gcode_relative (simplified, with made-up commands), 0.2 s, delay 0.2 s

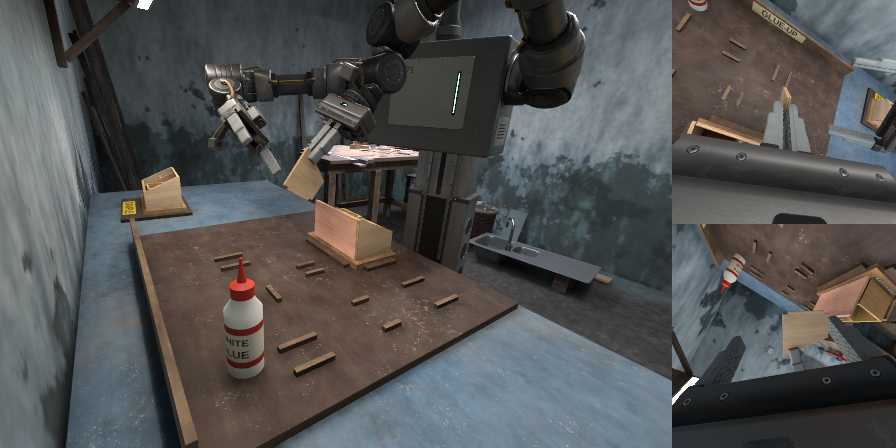R 567 -142 200, 22 84 -50, -78 -16 -61, 104. L 534 -33 211, 64 -26 -72, -13 -96 24, 5. Base. Camera 990 380 292, -75 -57 -33, -62 78 5

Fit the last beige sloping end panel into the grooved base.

T1 G91 G1 X-0.3 Y-6.0 Z-0.3
T2 G91 G1 X-21.7 Y-12.3 Z4.0 A4.2 B6.3 C-2.7 S0.0
